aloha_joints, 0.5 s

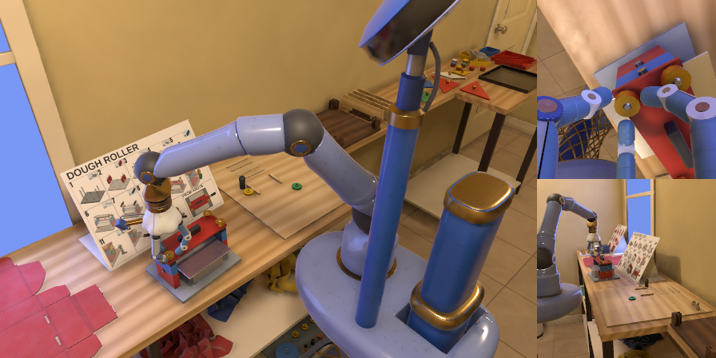R joints -72 33 -25 83 14 67 99, 354 426 138, 1 0 -100, 59 -80 0, 32, tips 0 -24 146, 21 12 146, -21 12 146. Torso joints 517. Base. Camera -398 738 909, 62 -53 -58, -65 -76 -1
[-1.257, 0.576, -0.430, 1.444, 0.247, 1.167, 1.728, 0.23, 0.000, -0.024, 0.146, 0.021, 0.012, 0.146, -0.021, 0.012, 0.146, 0.517, 0.000, 0.000, 0.000]

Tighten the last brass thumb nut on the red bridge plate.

[-1.115, 0.544, -0.216, 1.456, 0.117, 1.144, 0.699, 0.25, 0.000, -0.026, 0.146, 0.023, 0.013, 0.147, -0.022, 0.012, 0.146, 0.517, 0.000, 0.000, 0.000]
